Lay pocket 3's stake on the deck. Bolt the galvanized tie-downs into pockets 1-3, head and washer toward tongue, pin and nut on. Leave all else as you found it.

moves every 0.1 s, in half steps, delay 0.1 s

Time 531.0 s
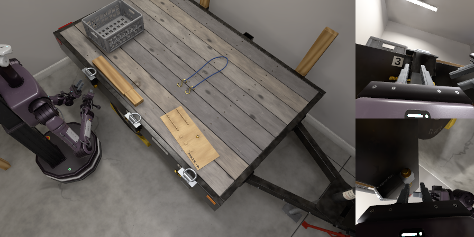C562 R340901520486543589450575456028e363861384 L323894542564438545552491415030e234873479

R494500494 L534396450476542521500e448454425
L544396454476544526500e455458448
L554396455477546528500
L566404462480548533500
L584416472486550540500
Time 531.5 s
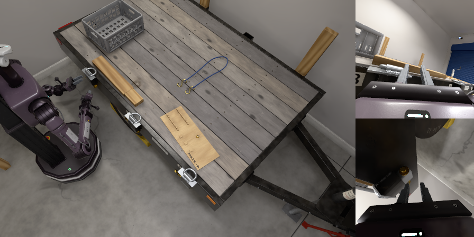C562 R339901518486543589450575456028e362861382 L335866529591466524517477404030e221861461

L593432484492546542500
L592452496496538541500
L593466507501532540500
L595478518508526539500
L599488526510522537500
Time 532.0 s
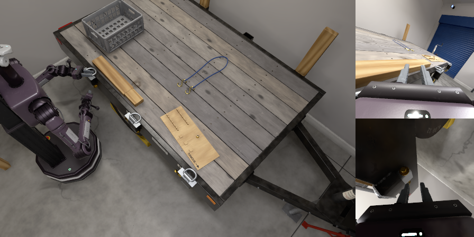C562 R339901518486543589450575456028e362861382 L361851527599504489491473404030e231873490

L603496534512518538500e633482652
L605500539516516539500e639456635
L606502543518512538500
L609506546521508537500
L608512548522504535500
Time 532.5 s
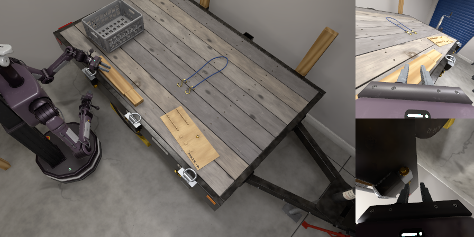C562 R339901518486543589450575456028e362861382 L390852537588541478485481403030e266866529

L607514550525502532500
L596512546524502529500
L580510538519500524500
L558508529516500516500
L536504519509500510500
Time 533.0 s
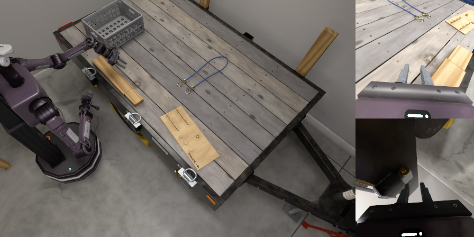C562 R339901518486543589450575456028e362861382 L416856550573567488486497401030e296839541

L518500508504500506500
hold
hold
hold
hold
hold
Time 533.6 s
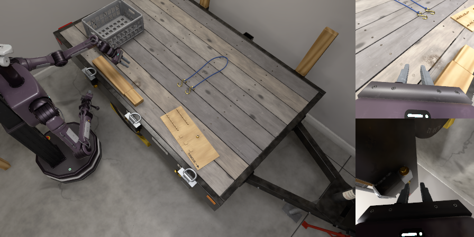C562 R339901518486543589450575456028e362861382 L420856552570571490486500401030e302831541

L496498499
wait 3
B500498500
B500494500
B500488500
B500482500
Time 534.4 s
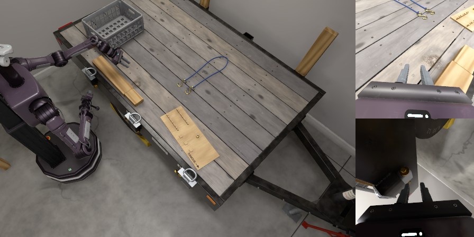C562 R340901517486543589450575456028e364861380 L421856551570570490486499401030e304831539

B500476501
B499470501
B499465501
B500460500
B500455500
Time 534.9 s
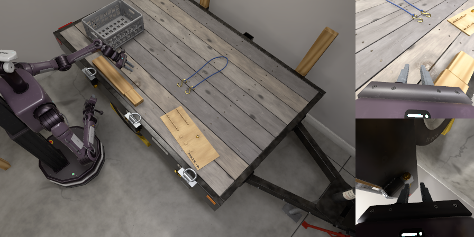C562 R349901507486543589450575456028e372861370 L430856541570570490486500401030e312831529

B499451501
B499447501
B500443501
B500440501
B499437501
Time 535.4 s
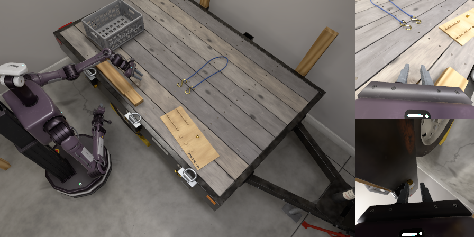C562 R367901486485543589450575456028e391861350 L448856520570570490486500401030e331831508

B499435501
B500433502
B500431502
B499430501
B499430501
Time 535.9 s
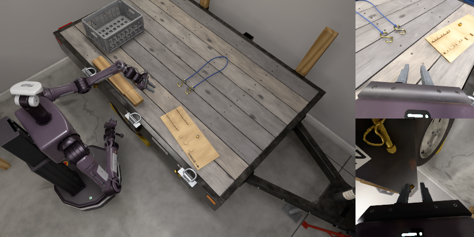C562 R392901459485543589451575455028e417861323 L473856493570571491487500401030e355831481

B499431501
B499431501
L496500501 B499432501
B500433501
B500435501
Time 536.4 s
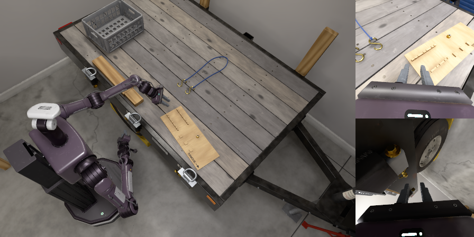C562 R418901430484543589451575455028e443861294 L499856465570571491487500401030e381831452

B499438501
B499441501
B500445501
B500449501
B499453501
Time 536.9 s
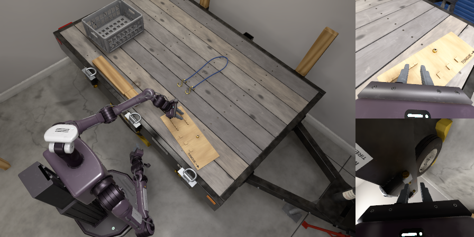C562 R441901405484543589451575455028e467861270 L521856440570571491488500401030e403832427

B499457501
B500462501
B500467501
B500473500
B500479500
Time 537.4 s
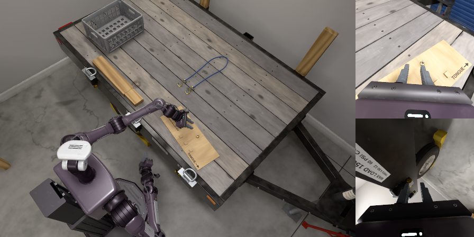C562 R457901389484543589451575455028e483861253 L537856424570571492488500401030e419832411

B500485500
B500490501
hold
hold
hold
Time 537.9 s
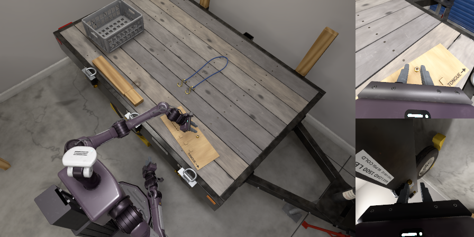C562 R462901383484543589451575455028e488861248 L542856419570571492488500401030e424832405

hold
hold
L501506496
L502516494
L506532489500502500500
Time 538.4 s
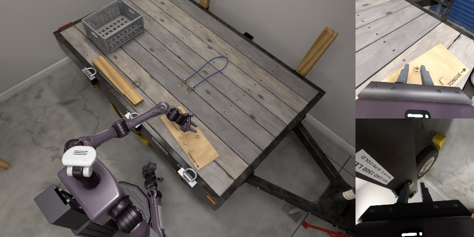C562 R461901384484543589451575455028e488861248 L542857419570571492488500401030e424832405

L512544485
L512550483500502500500
L512548485
L510540491
L506534496
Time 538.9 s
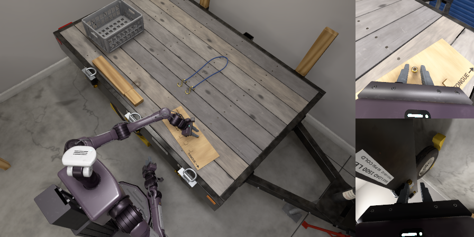C562 R461901384484543589451575455028e488861248 L545869415570571490487499401030e425835402

L503526499
L500516500
L498506499
hold
hold
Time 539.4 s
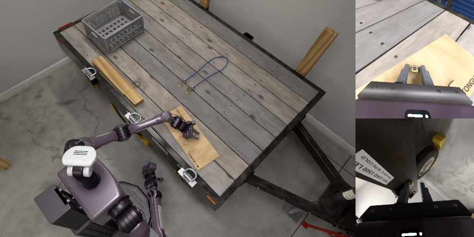C562 R461901384484543589451575455028e488861248 L547876415570571490487499401030e425836401

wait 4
L497496501
hold
hold
L496498499
hold
L496498499500502500470
hold
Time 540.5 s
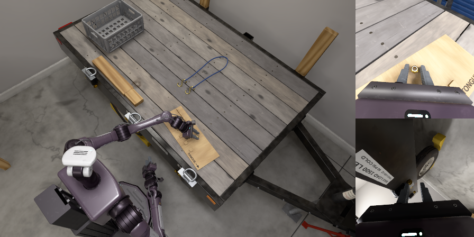C562 R461901384484543589451575455028e488861248 L547875415570571490487499401030e425836401

hold
hold
hold
hold
hold
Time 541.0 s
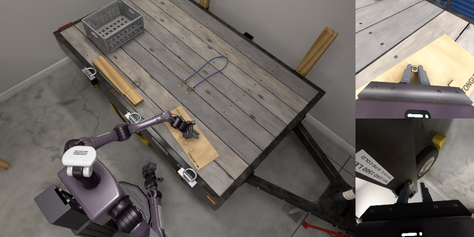C562 R461901384484543589451575455028e488861248 L547875415570571490486499401018e425835401

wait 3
L498490499
L498482499
L498468499
L496460499
L496466499
L496478499
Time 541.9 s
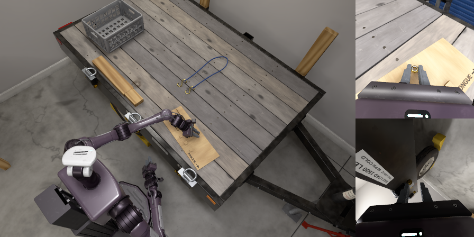C562 R461901384484543589451575455028e488861248 L547869415570571490486500401018e426833401

L498488499
hold
hold
hold
R496500505505498498500 L489494496501498496500
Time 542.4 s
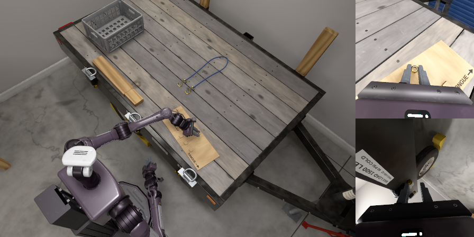C562 R461901384484543589451575455028e488861248 L547867415570571490486499401018e426832402

R494502513511496493500 L475488491503498492500
R488506523519496488500 L456482487505498487500
R484508533527494482500 L439474481507498479500
R481510536534494476500 L424468476509498474500
R483510536540496470500 L414464472511498470500
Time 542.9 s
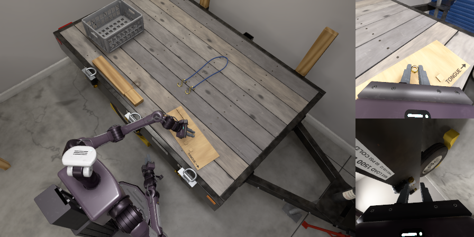C562 R459903390484529594462586467028e485864251 L536862411579562495489506401018e414845404

R479512531542502464500 L407460468511498468500
R477510524542506459500 L400458465510498465500
R476510515539510456500e460524541 L390462468506500464500
R474510508537516456500e456522542 L387470473501500466500
R474506502531516460500 L386484481494502468500
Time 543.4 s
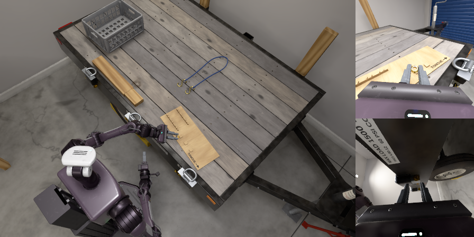C562 R453906397493495600498600505028e474871261 L508852403594535501494516402018e379863400

R478504497524516468500 L385498490486506472500
R484502497517512476500 L384510500479508474500
R488502498510508484500 L385522507472510477500
R494500498 L390534512467510480500
L393542520462510482500e413466444
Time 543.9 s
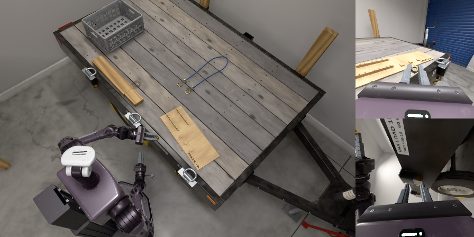C562 R448907396501478598524595521028e464875268 L476854402599511490490499400018e339860388

R501498498500500500500 L397550528458510487500
L400556533455510491500
L404562539452508492500
L407566542448508492500
L410568545447506494500
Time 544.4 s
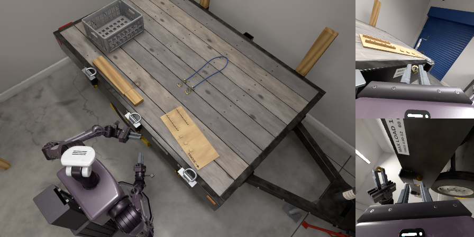C562 R448907396501479598524595521028e464875268 L448869410598494481480459411018e322851377

L413572548446504496500
L417574550444504497500
L419576550443502499500
L420574553445498500500
L425574552445498500500
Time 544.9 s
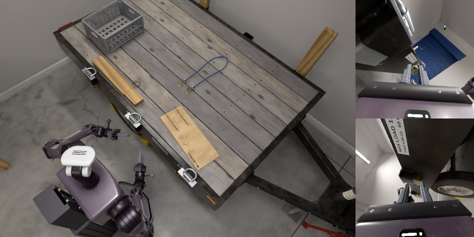C562 R448907397501479598524595521028e464875268 L424890423597482484476421444018e322851379

L434566545451498500500
R501500498 L446554539460498501500
L461538527472498501500
L476524515483498500500
L490510505491500501500
